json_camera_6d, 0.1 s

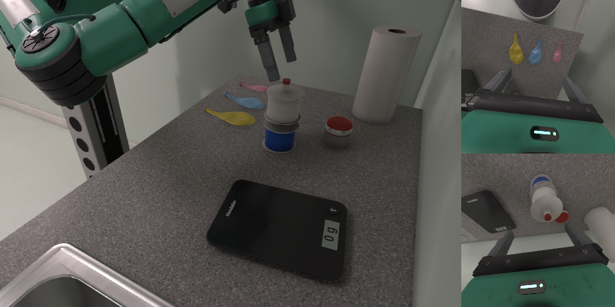R 105 -180 612, 34 84 42, 42 -53 74, 110. L 33 -402 785, 0 81 59, 48 -51 71, 110. Camera 420, 0 -81 -58
{"right": {"position": [0.105, -0.180, 0.612], "rotation": [-0.846, 0.075, 0.528, 0.415, -0.530, 0.740], "gripper": 0.110}, "left": {"position": [0.033, -0.402, 0.785], "rotation": [-0.879, -0.280, 0.386, 0.477, -0.514, 0.713], "gripper": 0.110}}

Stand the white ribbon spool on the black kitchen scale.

{"right": {"position": [0.129, -0.181, 0.628], "rotation": [-0.847, 0.066, 0.527, 0.415, -0.537, 0.734], "gripper": 0.110}, "left": {"position": [0.033, -0.403, 0.786], "rotation": [-0.879, -0.279, 0.387, 0.477, -0.514, 0.713], "gripper": 0.110}}
